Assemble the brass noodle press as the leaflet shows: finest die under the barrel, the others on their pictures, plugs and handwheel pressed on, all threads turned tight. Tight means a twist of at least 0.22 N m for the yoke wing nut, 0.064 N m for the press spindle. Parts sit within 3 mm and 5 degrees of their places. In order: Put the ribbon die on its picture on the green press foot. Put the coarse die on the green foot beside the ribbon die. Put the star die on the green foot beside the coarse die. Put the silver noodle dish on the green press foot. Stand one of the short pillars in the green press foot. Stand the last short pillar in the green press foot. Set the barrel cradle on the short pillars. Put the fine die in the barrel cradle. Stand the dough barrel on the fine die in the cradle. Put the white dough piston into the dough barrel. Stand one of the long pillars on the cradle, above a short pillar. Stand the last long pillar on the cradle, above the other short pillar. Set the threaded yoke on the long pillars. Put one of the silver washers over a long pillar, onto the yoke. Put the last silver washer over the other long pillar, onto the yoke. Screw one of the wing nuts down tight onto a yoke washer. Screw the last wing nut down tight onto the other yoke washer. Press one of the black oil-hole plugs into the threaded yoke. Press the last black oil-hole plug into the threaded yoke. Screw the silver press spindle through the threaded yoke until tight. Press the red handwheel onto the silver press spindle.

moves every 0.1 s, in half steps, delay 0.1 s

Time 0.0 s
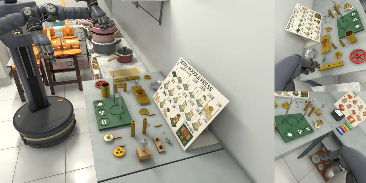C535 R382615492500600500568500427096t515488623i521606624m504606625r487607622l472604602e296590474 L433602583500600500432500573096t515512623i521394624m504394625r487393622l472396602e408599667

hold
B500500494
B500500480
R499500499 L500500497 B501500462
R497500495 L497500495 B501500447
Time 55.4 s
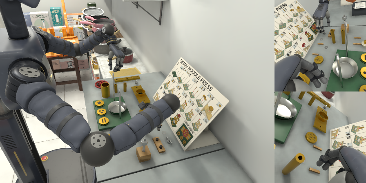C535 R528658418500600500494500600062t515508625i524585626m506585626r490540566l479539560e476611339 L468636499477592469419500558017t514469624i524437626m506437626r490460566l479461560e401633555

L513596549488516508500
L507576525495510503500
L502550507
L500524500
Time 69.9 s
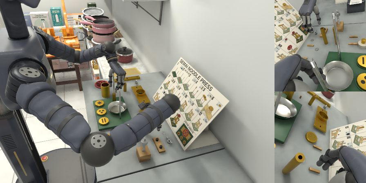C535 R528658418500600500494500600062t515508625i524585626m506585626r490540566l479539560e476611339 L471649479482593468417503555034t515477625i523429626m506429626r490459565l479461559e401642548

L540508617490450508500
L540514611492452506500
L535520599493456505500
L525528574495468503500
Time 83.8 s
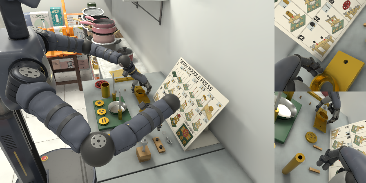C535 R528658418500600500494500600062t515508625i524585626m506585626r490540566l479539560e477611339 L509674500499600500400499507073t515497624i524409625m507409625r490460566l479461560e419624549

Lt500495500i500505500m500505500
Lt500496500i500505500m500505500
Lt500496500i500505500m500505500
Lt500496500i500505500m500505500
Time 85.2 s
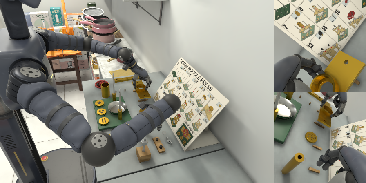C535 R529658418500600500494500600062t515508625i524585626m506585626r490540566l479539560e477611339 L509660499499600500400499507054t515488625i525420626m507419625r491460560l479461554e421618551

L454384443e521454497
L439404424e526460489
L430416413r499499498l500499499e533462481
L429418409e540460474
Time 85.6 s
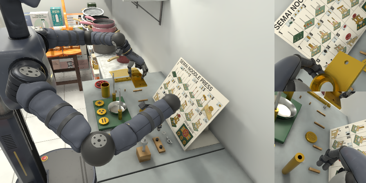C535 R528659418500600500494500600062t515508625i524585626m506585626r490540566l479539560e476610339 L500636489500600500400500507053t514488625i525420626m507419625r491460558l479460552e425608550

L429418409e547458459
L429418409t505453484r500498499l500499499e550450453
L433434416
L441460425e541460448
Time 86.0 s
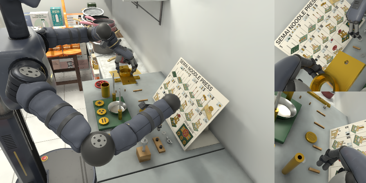C535 R528658418500600500494500600062t515508625i524585626m506585626r490540566l479539560e476610339 L485620469500600500400500507053t515488625i525420626m507419625r490458556l478459551e434599543

L459494447e524464468
L482524475e505484494
L494532497
hold
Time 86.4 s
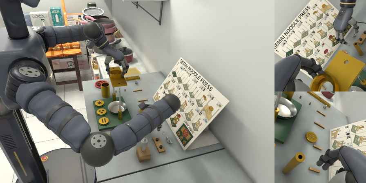C535 R528658417500600500494500600062t515508625i524585626m506585626r490540566l479539560e476610339 L476618458500600500400500507053t515488625i525420626m507419625r490457556l478458551e439593537

hold
L499494499
hold
L499498499501498501500
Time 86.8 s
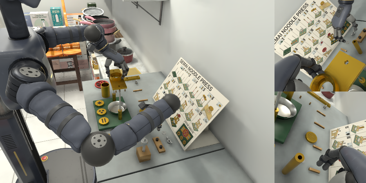C535 R528658418500600500494500600062t515508625i524585626m506585626r490540566l479539560e477611339 L476621458499600500400499507053t515488625i525420626m507419625r490457556l478458551e439594537

L499500499501494501500
L499502499501494501500
L499504499
L499506499t506453484
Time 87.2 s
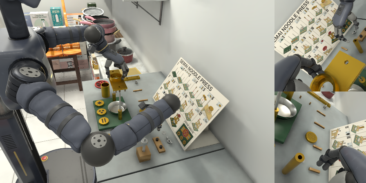C535 R528659418500600500494500600062t515508625i524585626m506585626r490540566l479539560e476611339 L476622458498600501400498504053t515488625i525420626m507419625r490457556l478458551e440594536

L499504499
L500502500
hold
hold
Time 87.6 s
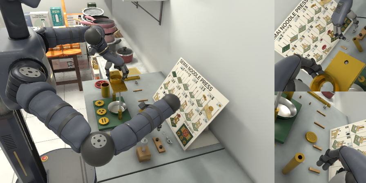C535 R528659418500600500494500600062t515508625i524585626m506585626r490540566l479539560e476611339 L476624458498600501400498504053t515488625i525420626m507419625r490457556l478458551e440596536

hold
hold
L497518500
L497546500
L497566500
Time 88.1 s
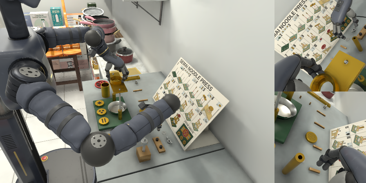C535 R528658418500600500494500600062t515508625i524585626m506585626r490540566l479539560e477611339 L476628458498600501400498504053t515488625i525420626m507419625r490457556l478458551e439597536

L497568500
L497572500e489538506
L497570500e488538505
L497564500e488536505
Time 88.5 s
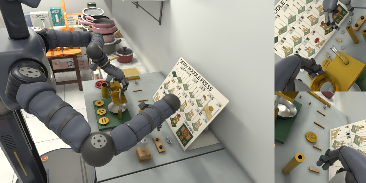C535 R528659418500600500494500600062t515508625i524585626m506585626r490540566l479539560e476611339 L476644458498600501400498504053t515488625i525420626m507419625r490457556l478458551e437606538

L497554500e489530503
L497538500e493520502
L499520499e496512502
L499506499e499504501
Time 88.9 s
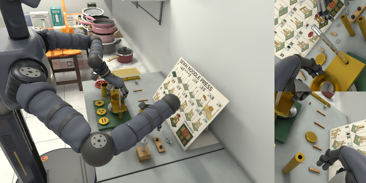C535 R528659418500600500494500600062t515508625i524585626m506585626r490540566l479539560e476611339 L476655458498600501400498504053t515488625i525420626m507419625r490457556l478458551e435613538

hold
hold
R491502525 L497498500t503475495i498513498m499513497
R482506553 Lt500501500i500501500m500501500
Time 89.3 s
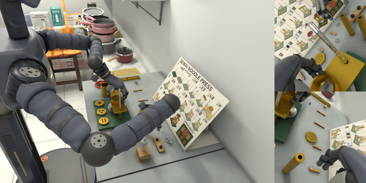C535 R528659418500600500494500600062t515508625i524585626m506585626r490540566l479539560e476611339 L476656458498600501400498504054t515488625i525420625m507419625r490457556l478458551e435613538

R472510582 Lt500501500i500499500m500499500
R466512601 L497492500500500500500t500502500i500498500m500498500
R461512615 L497474500t500503500i500497500m500497500
R460514620e529512572 L499450501500502500500t500509499i500493500m500493500r500501502l500501501
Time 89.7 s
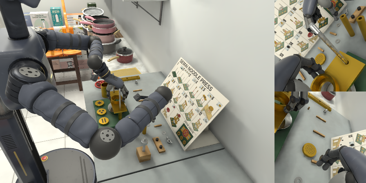C535 R522661437500600500494500600062t515508625i524585626m506585626r490540566l479539560e480614347 L476655458499600501400499504059t515491625i525417626m507416625r490457556l478458551e435613538

R462518614e526510572 L500420500i499490500m500490500r500503503l501503503
R467524597 L500394503500504500500t500504500i499495500m500495500r500502506l500501504
R479532559 L495382512500510500500t500499501i499500500m500501500r500501504l500501503e504432514
R491538522 L490386529500518500500l500499504
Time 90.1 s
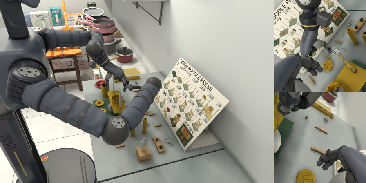C535 R515666459500600500494500600062t515508625i524585626m506585626r490540566l479539560e486617362 L476636459499600501400499507075t515498624i524409626m507408625r490460561l478460554e437605538

R497528503 L479412562500530500500t500498500r500500502l501501504
L468444592500544500500l501501504
L459480614499552501500r500500502
L454506620499556501500r500500502
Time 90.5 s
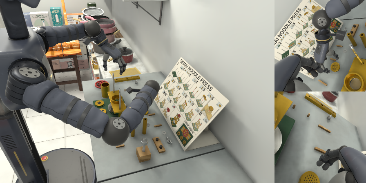C535 R514670460500600500494500600062t515508625i524585626m506585626r490540566l479539560e485619365 L471620473500600501405499532071t515496624i524410626m507411626r490460563l479461559e426596551

L449530613500556500500r500500502
L444546601500556500500r500500502
L440562591500556500500
L442574580499554501500
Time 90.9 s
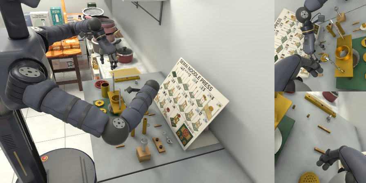C535 R514670461500600500494500600062t515508625i524585626m506585626r490540566l479539560e485619365 L459627497500600501426499567071t515496624i524410626m507411626r490460566l479461560e395602568

L456586558499548501500
L474592535500540500500
L488578516500528500500
L496556504500516500500e497510497
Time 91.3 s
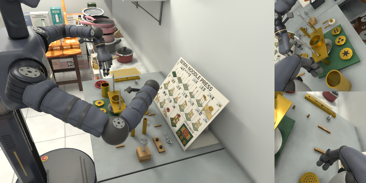C535 R514670461500600500494500600062t515508625i524585626m506585626r490540566l479539560e485619365 L451645508500600500452500587071t515496624i524410626m507411626r490460566l479461560e376606571

L500530500
L500508500503502500500
hold
hold
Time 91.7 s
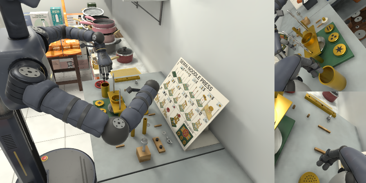C535 R514670461500600500494500600062t515508625i524585626m506585626r490540566l479539560e485619365 L451651508500600500456499590071t515496624i524410626m507411626r490460566l479461560e375608571

R501516499 Lt500497500i500503500m500503500
R501532499 Lt500496500i500501500m500502500
R499538499499500501500 Lt501486500i500505500m499507499r500500498l500500498
R500534500 Lt500497500i500501500m500502500r499500500l500500499
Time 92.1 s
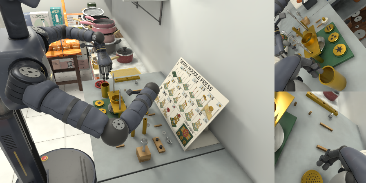C535 R514675460500600500494500600062t515508625i524585626m506585626r490540566l479539560e485621365 L451651508500600501456499590065t515493624i524412626m507413626r490460566l479461560e376608571

R499520501 Lt500503500m500499500r500500501l500500501
R500506500 Lr500500501l500500501
hold
hold
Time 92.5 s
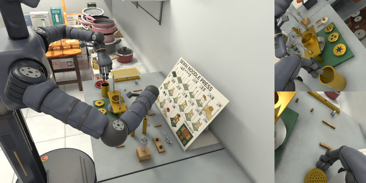C535 R514678461500600500494500600062t515508625i524585626m506585625r490540566l479539560e484623366 L451651508500600501456499590065t515493625i524413626m506413625r490460566l478461560e376608571

Rt500503500i500496500m500496500
Rt500504500m500495500
Ri500496500
Rt500504500i500495500m500495500
Ri500495500m500495500
Rt500504500i500495500m500495500
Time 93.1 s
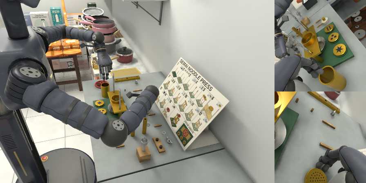C535 R514678461500600500494500600054t515511625i524581626m506580625r490540566l479539560e484623366 L451651508500600501456499590065t515493625i524413626m506413625r490460566l478461560e376608571

Rt500504500i500495500m500495500
Rt500504500i500494500m500501500
Rt500504500i500494500
Rt500501500i499499500m500499500
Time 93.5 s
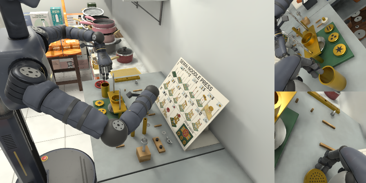C535 R514678461499600500494500600047t515514625i524576626m506576625r490540566l479539560e484623366 L451651508500600501456499590065t515493625i524413626m506413625r490460566l478461560e376608571

Rt500508499i499495499m500495499r500500499l500501499
Rt501516497i499492498m500491498r500500497l501500497
R500500497t502521496i499489498m500490498l501500497 L501500496
R500478497m500491498r500500497l501500497 L506496481
R501448499500502500500t501521496i499488498m500489497r500500497l501500497 L512494465
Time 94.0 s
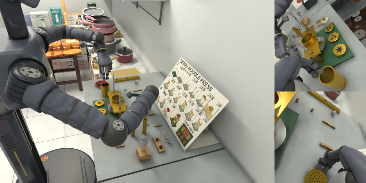C535 R514678460499600500494500600043t515516624i524575625m506575625r490540564l479539557e484623366 L451651508500600501456499590065t515493625i524413626m506413625r490460566l478461560e376608571

R501410501501506499500r500500497 L516500452
R496386502500508500500r500500497l500500498e515448486 L516508447
R476378500500510500500e513442482 L511520464499500499500
R449386497500514500500t502521496r500501497l500501498e507448477 L504526487
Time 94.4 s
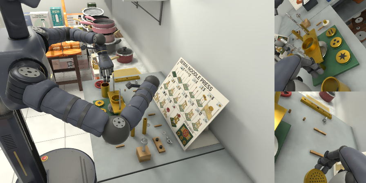C535 R514661460500600500498500600043t515516624i525574625m506574625r491540560l479539554e486616364 L454651498499600501456499590065t515493625i524413626m506413625r490460566l478461560e384611569

R415414496500516500500e500462470 L499520499
R386440495499516501500
R374460494499516501500i498489498r499501498l500501499
R378474492500516500500
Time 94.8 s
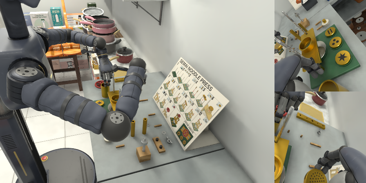C535 R497642460500600500509500600043t515516624i525574625m506574625r491541558l479540552e487607358 L455655497500600500456500590065t515493625i524413626m506413625r490460566l478461560e385613569

R408508495501514501500
R445542496500510503500r500502499l500501499
R474558499500506503500
R493550499
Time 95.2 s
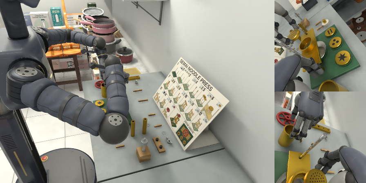C535 R477643458500600500519500598043t515516624i524574626m506574625r490542556l479541551e486609356 L454655497500600500456500590065t515493625i524413626m506413625r490460566l478461560e385613569

R500530500499500501500
hold
hold
hold
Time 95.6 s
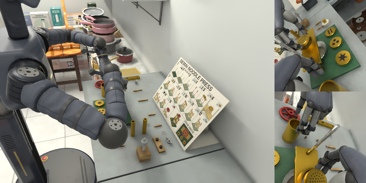C535 R476650458499600500520500598043t515516624i524574626m506574625r490543556l478542551e485612356 L455655497500600500456500590065t515493625i524413626m506413625r490460566l478461560e385613569

R500506500501500499500 L499518501500502500500
R499514501 L500536503
R499512501500500497500 L500542503
R499504501 L500536500
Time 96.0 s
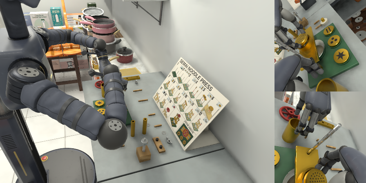C535 R476652458500600500520500598043t515516624i524574626m506574625r490543556l478542551e484613355 L455658497500600500457500590065t515493625i524413626m506413625r490460566l478461560e384614568

L499522499
hold
R500500500 L500500500
hold
Rt502516497i499491498m500492498 Lt500496500i500503500m500504500
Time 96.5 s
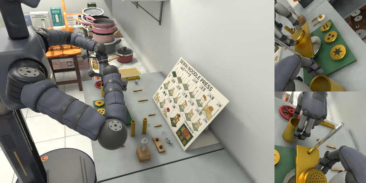C535 R476652459501600500520500598043t515516624i524574625m506574625r490543556l478542551e484614356 L455663497500600500457500590065t515493625i524413626m506413625r490460566l478461560e384616568

Rt501505500i500497500m500497500 Lt500495500i500504500m500505500
Rt500499500i500501500m500501500 Lt500495500i500504500m500505500
Rt500498500i500503500m500502500 Lt500496500i500504500m500505500
Rt500498500i500504500m500504500 Lt500496500i500505500m500505500
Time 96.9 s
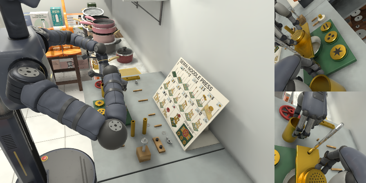C535 R476652459501600500520500598046t515514625i524575626m506575625r490543556l478542551e484614356 L455663497500600500457500590056t515488625i524417626m506418625r490460566l478461560e384616568

Rt500496500i500505500m500505500 Lt500496500m500505500
Rt500496500i500507500m500508500r500498504l500498504 Lt500496500i500505500m500505500
Rm500506500r500499503l500499503 Lt500496500i500505500m500500499
Rr500498506l500498505 Lt500500499i500501500m500501500
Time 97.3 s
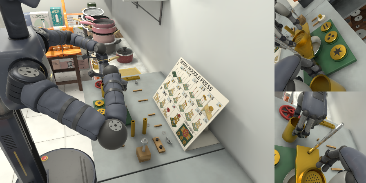C535 R476652459501600500520500598055t515511625i524580626m506581625r490543557l478541552e484614356 L455663497500600500457500590048t515485625i524422626m506422626r490460566l478461560e384616568

Rr500499504 Lt501490499i500504499m500505499r500500499l500500499
Rr500500504l500500502 Lt501480496i499509498m500511497r500500497l501500497
Rr500500502l501500502 Lt502474494i499513497m499514496
R497498497r500500502 Li499513498r500500497l501499497
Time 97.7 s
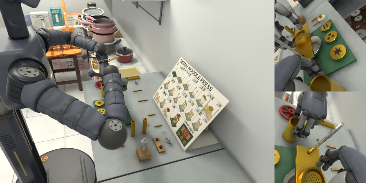C535 R476652459501600500520500598059t515509625i524583626m506584625r490541563l478540556e484614356 L455663497500600500457500590045t515483624i524423625m506423625r490460564l479461558e384616568

R491488486500496500500r500500502 Lt502474495i499514498m500514497r500500497l501499497
R480476471500488500500r500500502l500500502 L499496499r500500497
R459476441500476500500r500499501 L497478492500498500500t502474494r500500497l500500498
R442482415500466500500r500499501e464466411 L492456482500496500500
